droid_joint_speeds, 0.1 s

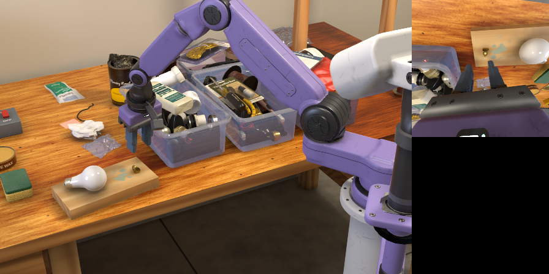R joints 14 -3 47 90 -13 32 29, 599 -146 113, 19 -16 -97, 49 87 -5, 35. Camera -4 1014 876, 30 -81 -50, -94 -33 -2

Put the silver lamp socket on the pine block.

[0.32, -0.16, -0.01, -0.32, 0.34, 0.42, -1.55, 0.58]
